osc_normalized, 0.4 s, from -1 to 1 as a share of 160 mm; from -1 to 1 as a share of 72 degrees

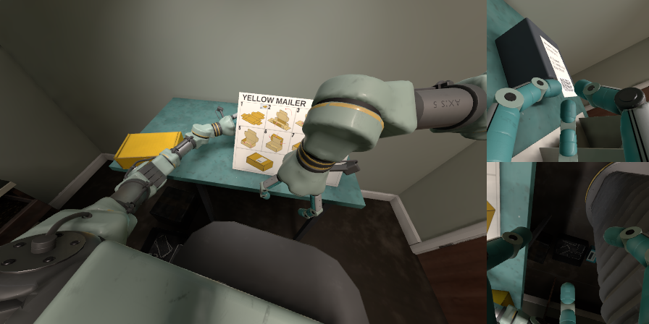R 323 -18 196, 10 9 -99, -99 15 -9, 84, tips 0 -50 147, 43 25 146, -43 25 146. L 728 187 97, 70 -72 -2, 1 -1 100, 17, tips 0 16 146, 14 -8 146, -14 -8 147. Base. Head 17 49. Camera 101 24 542, 63 19 -76, 30 -96 0

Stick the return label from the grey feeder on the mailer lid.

[0.000, 0.000, 0.000, 0.000, 0.000, 0.000, -0.19, 0.000, 0.000, 0.000, 0.000, 0.000, 0.000, 0.000, 0.000, 0.000, 0.005, -0.038, -0.067, 0.000, 0.000, 0.000, 0.76, 0.000, 0.000, 0.000, 0.000, 0.000, 0.000, 0.000, 0.000, 0.000, 0.000, 0.000, 0.000, 0.000, 0.000]
